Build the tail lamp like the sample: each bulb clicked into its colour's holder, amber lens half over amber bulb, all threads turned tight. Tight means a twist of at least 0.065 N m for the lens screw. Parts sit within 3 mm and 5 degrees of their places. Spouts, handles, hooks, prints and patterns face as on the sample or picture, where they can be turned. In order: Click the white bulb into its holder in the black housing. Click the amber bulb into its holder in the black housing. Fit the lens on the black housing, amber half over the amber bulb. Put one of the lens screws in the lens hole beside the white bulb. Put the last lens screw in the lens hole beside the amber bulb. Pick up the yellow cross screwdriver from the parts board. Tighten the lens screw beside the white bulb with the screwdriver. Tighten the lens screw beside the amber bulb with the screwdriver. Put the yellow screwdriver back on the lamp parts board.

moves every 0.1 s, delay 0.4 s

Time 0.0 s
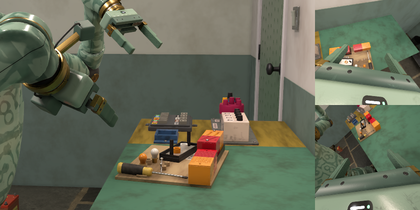C510 R470535451524553581586527458110e398543385 L493515567565564460442508419110e441537629

hold
B500502501
B499506503
L500500501 B498512505
R500499502 B497518507
B496523510
B495528512
B494533514
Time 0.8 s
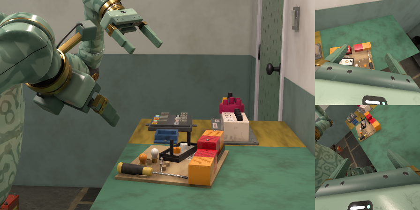C510 R471536454523553582587527458110e400543388 L494515570566564461443508418110e441537632

B494538516
B493541518
B492545519
B492547520
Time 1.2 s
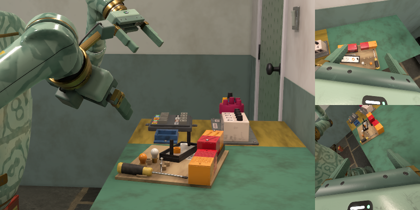C510 R477535470520553583588527461110e408543401 L495515586567564463446508416110e440537647

B491549521
B491551522
B491552522
B491551522
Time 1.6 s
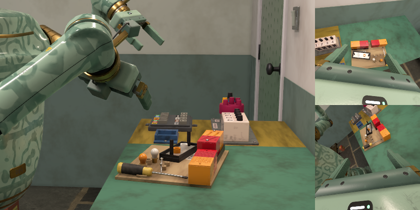C510 R485535495515553584590527467110e420543422 L496515613569564467451508413110e438537669

R499500499 B491551522
B491549521
B492547520
B492545519
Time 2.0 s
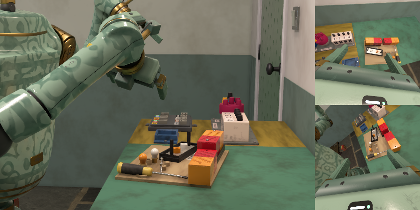C510 R492535525509553584592527473110e432543448 L495515644571564472457508410110e433537696

B493541518
B494538517
B495533514
B495528512
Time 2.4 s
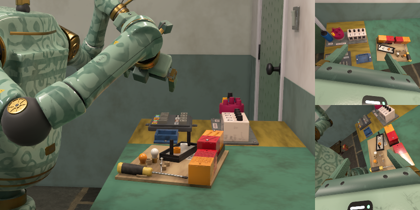C510 R497535556503553585594527479110e442543473 L492515675573564477463508407110e428537720

B496523510
B497517507
B498512505
B499506503
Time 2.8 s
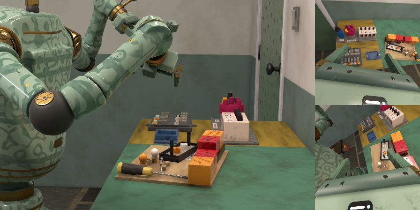C510 R499536574500553585595527483110e448543491 L490515692574564479467508406110e423537737

hold
hold
hold
hold
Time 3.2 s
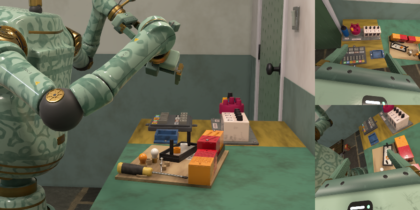C510 R500535581499553585595527485110e450543497 L488515699574564481468508405110e420537743

hold
hold
R499500499500500500460 L500500499500501500460
R495502498503498502460 L502501497499505502460
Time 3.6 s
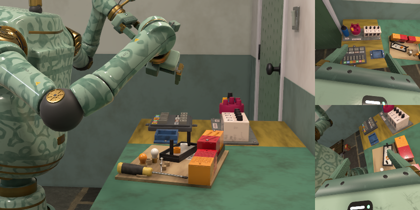C510 R500535581499553585595527485110e450543497 L488515699574564481468508405110e420537743

R488504495506495504460 L505502494498510505460
R479506489512491507462 L510503488495518508470
R470507483520488510500 L515504482490527510500
R465506478529488512500 L523503477484531508500
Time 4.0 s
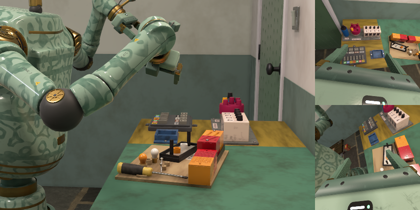C510 R498536580496550586595529488068e449544497 L489515698571566476463506407070e421537743

R466504474535491513500 L531501474478530503500
R472506473537499514500 L539499474473523498500
R481511477535508515500 L544498476471512494500
R493518489528517519500 L549500478470500491500
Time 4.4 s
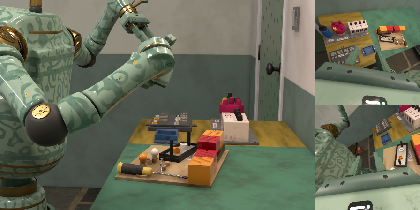C510 R487539574478523595590542511036e438555494 L496517691550567445434489426050e426533744

R505524503519523524500 L550502480471491491500
R516527516512526528500 L549503481471483493500
R525527522507527530500 L545503480470477496500
R528520520504525528500 L533501480472476500500
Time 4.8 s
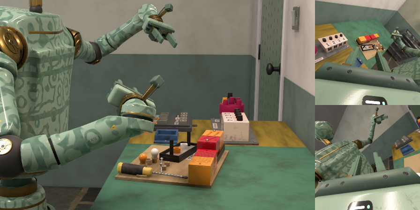C510 R479544565491470595581553525036e414573497 L515517680539534414418470451050e432530743

R527513515503522524500e483508513 L521498482475477503500
R525510512503520521500e493504507 L513497484477480504500
R521506508502518517500e502496494 L505499487481484506500
R518503506501515514500 L501500491485486508500e509462506
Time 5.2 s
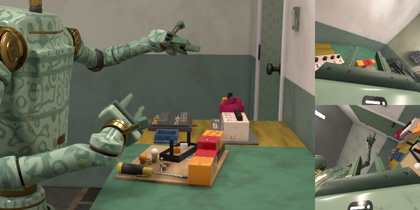C510 R490555574546467583555584503036e397581506 L536518671567493426434449445050e435539740

R516499506501513512500 L499502494487487509500e509481501
R515499504502513511500 L500503496488488509500e510500497
R515503502500514513500 L500508495490488512500e512508495
R515509503494515517500e550462479 L497517494492487519500
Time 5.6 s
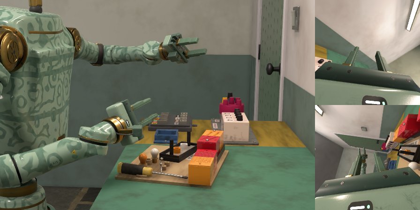C510 R498557577569478569534594495036e397580504 L538518666582484445451431447050e438528742

R513513504489514520500 L493524493494486524500
R507517508482510520500 L490533496500488529500
R500522515472503520500 L487543499508492536500
R492524515465495519500 L483547504514497540500
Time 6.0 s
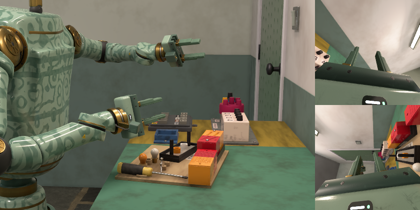C510 R505559579585495552513599489036e418563490 L538522663593494464476415452050e443530741

R486522511462488516500 L478544509516504542500
R484519506462483512500 L475532510514510539500
R483517501463480510500 L474517510509513535500
R483514497464478510500 L478506508503512528500
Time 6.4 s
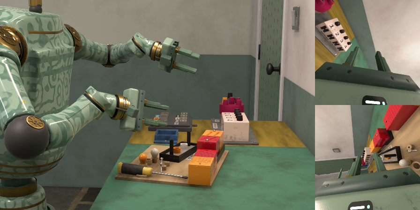C510 R505568584584537540485586451036e437554493 L533539662587543478525421444050e452532736

R484510493466476509500 L484500505500509519500
R485507490469477508500 L491498502499505510500
R487504489474479508500 L496498500499502504500
R490502491480483507500
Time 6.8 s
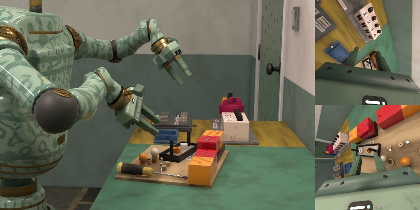C510 R497576584563572529501537407036e450540496 L522548666548584474547451427050e455527736

R493501493487489505500
R496500496493494503500
hold
hold
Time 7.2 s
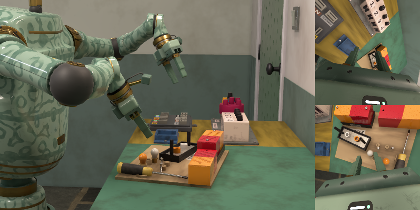C510 R493577580549585518525506403036e456527498 L520548666541586472547453425050e456526735

R499500500500500500500
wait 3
R501503501
R503507502
R506513503
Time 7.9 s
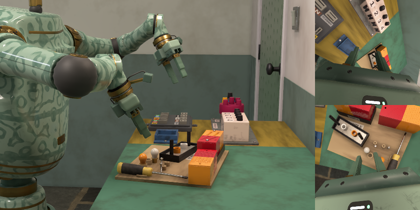C510 R492578578546588515530500405036e457525498 L520548666542586472547453426050e456526735

R508519504499500499500
R509523505
R510522506
R509519504
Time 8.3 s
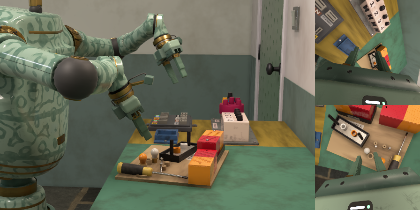C510 R494582579546588514530500405036e458528500 L520548666542586472547453426050e456526735

R507516503
R505511502
R503505501
R501502500
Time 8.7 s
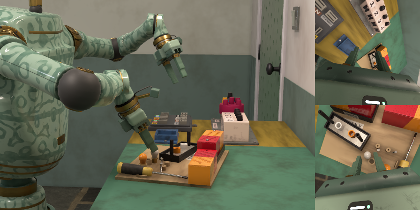C510 R497591582546587514531499405036e459534503 L520548666542586472547453426050e456526735

hold
hold
R499499500500500500480
hold
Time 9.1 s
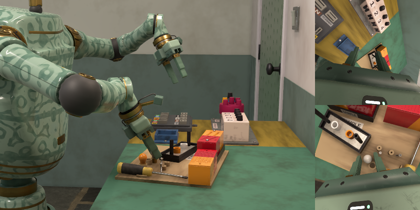C510 R499594582547587514531499405036e459537504 L520548666542586472547453426050e456526735

hold
hold
hold
hold
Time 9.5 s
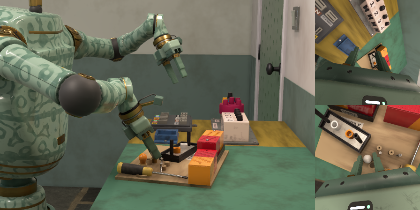C510 R499594582547587514531499405022e459537504 L520548666542586472547453426050e456526735

R500494500500500500490
R500488501500499500500
R499479501
R500471502500498500500
R506470507500498500500
R512475515500498500500
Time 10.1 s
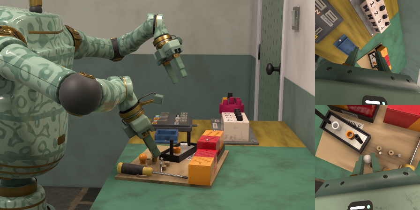C510 R499590582546587514531499405021e459535504 L520548666542586472547453426050e456526735

R520485525500498500500
R526494532500498500500
R530499536500498500500
R531502537500498499500
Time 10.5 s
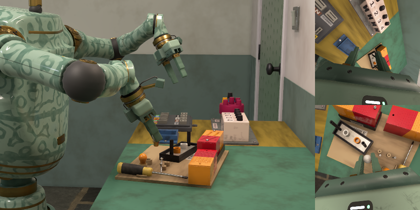C510 R503579587546587516534499406021e463527506 L520548666542586472547453426050e456526735

R527506534501498499500
R522508527501498499500
R514507517
R506506508500499499500
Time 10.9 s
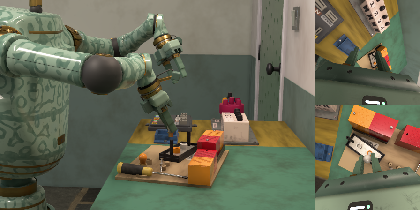C510 R514579601545588516537498407021e471527522 L520548666542586472547453426050e456526735

R502504503
hold
hold
hold
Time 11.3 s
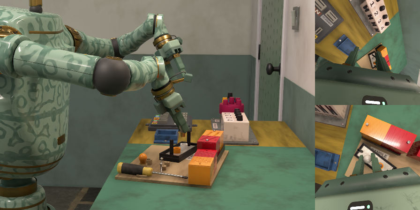C510 R521582609545587517539498408021e473530531 L520548666542586472547453426050e456526735

hold
R500502499
R500505499500500501500
R500508499
R500510500
R500511500
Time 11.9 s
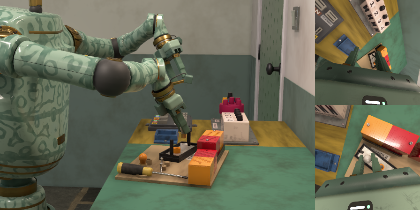C510 R521583609545587518539498408021e473530531 L520548666542586472547453426050e456526735

R500510500
R500509499
R500509499
R499509500
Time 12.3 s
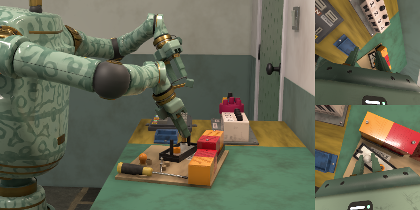C510 R522587609545588518539499408021e472533531 L520548666542586472547453426050e456526735

R499510500
R499512500
R499513500
hold
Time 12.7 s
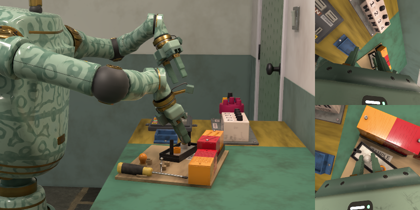C510 R522590609546587518539499408021e472535532 L520547666542586472547453426050e456526735

hold
R499514499
R499514500
R499516500
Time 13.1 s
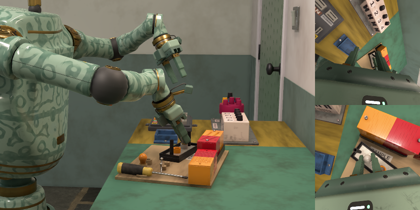C510 R522590609547587518539498408021e472535531 L520547666542586472547453426050e456526735

R499518500
R499519500
R499520500
hold
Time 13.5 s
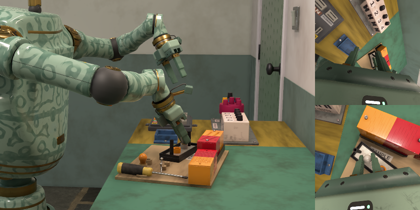C510 R522590609547587518539498408021e472535531 L520547666542586472547453426050e456526735

hold
hold
R499516499
R499512499
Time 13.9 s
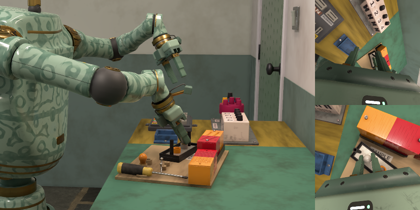C510 R522591609547586518539498408021e472536531 L520547666542586472547453426050e456526735

R499507500
R499502500
R499499500
R499496500
hold
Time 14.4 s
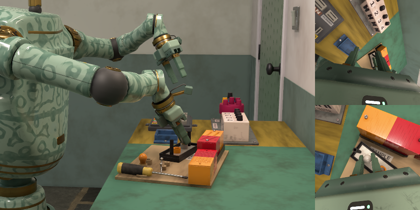C510 R522591609546587518539498408021e472535531 L520548666542586472547453426050e456526735

R500497500
hold
hold
hold
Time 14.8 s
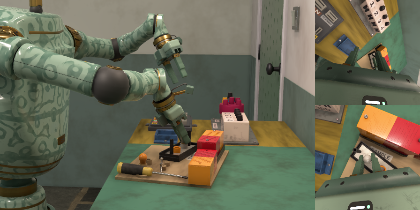C510 R522590609545588518539499408021e472534531 L520547666542586472547453426050e456526735

R499500500
R499501500500500500510
hold
hold
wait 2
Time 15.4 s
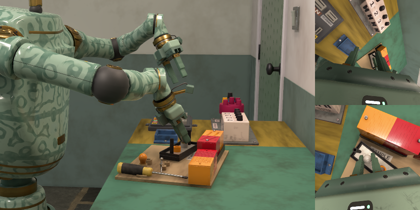C510 R522590609545588518539499408031e472535532 L520547666542586472547453426050e456526735

hold
R499495499
R499489499500501501500
R498480498500502502500
R495474496499503503500
R489476488499503503500
R483483479499504503500
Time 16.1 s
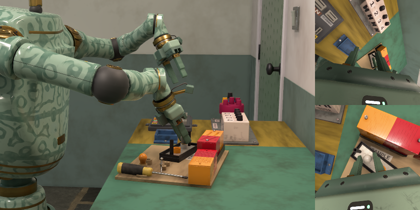C510 R522589609545588518539499408031e472533531 L520548666542586472547453426050e456526735

R476493469499504504500
R470502463499504504504
R467506460499504504500
R466507459498504504500
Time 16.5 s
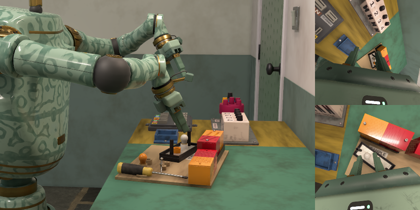C510 R517578604542590514534499406031e472526526 L520548666542586472547453426050e456526735

R466507457498505504500
R467507459498505504500
R469507462498504503500
R472507466499503503500
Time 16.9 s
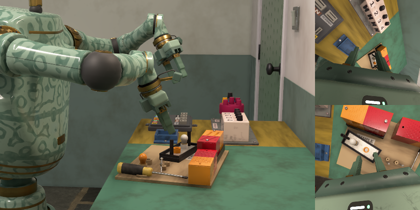C510 R505579589538592511529500404035e466524510 L520548666542586471547453426050e456526735

R480505476499502503500
R487503485499502502500
R494502493
hold
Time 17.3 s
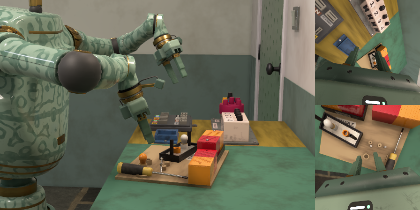C510 R490582570534594507522499402035e455524496 L520548666542586472547453426050e456526735

hold
hold
hold
R501503500
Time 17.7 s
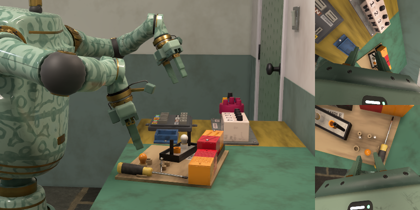C510 R487583566533594506520499402035e452524493 L520548666542586472547453426050e456526735

R502507500
R504512501
R505516502
R506517501
R505515501
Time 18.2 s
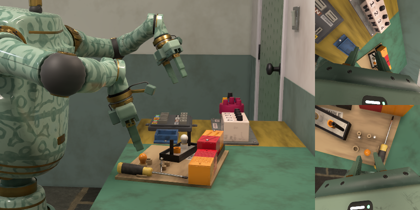C510 R488585566532594506520499402035e452525493 L520548666542586472547453426050e456526735

R503510501
R501506501
R501503500
hold
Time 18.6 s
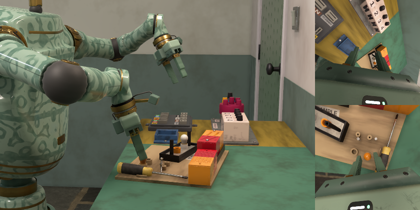C510 R490592566532594505520499402035e453529494 L520548666542586472547453426050e456526735

hold
R499499500500500500480
hold
hold
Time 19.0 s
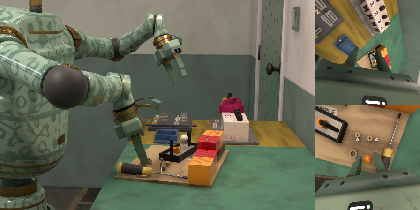C510 R491594567532594506520499402035e453531495 L520548666542586472547453426050e456526735

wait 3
R500495500500500500490
R500489500500499500500
R500480501500498500500
R502474504500497500500
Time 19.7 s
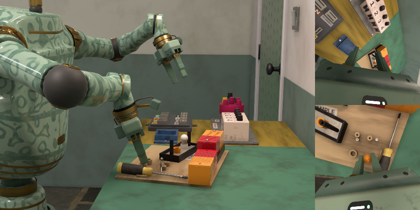C510 R491594567532594506520499402022e453531495 L520548666542586472547453426050e456526735

R507473510500497500500
R513475518500497500500
R521481527500496500500
R527487533500496500500
